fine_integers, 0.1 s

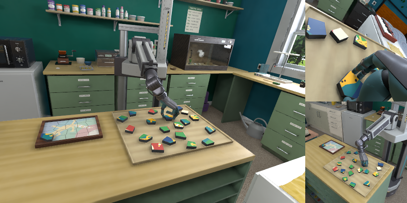R 488 244 25, -1 0 -100, 1 100 0, 49, tips 15 16 122, 24 82 123, 6 78 123, -9 31 78, -18 32 70. Base. Camera 1405 136 490, -92 0 -38, -4 100 9
48756,24427,2524,-107,-31312,52,4903,1490,1583,12209,2378,8157,12328,647,7815,12341,-866,3122,7839,-1833,3245,7001,0,0,0

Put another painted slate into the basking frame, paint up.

48777,24464,2257,-94,-31312,56,4099,1489,1710,12210,2377,7860,12329,647,7534,12340,-873,3121,7819,-1792,3228,6947,14,5,0
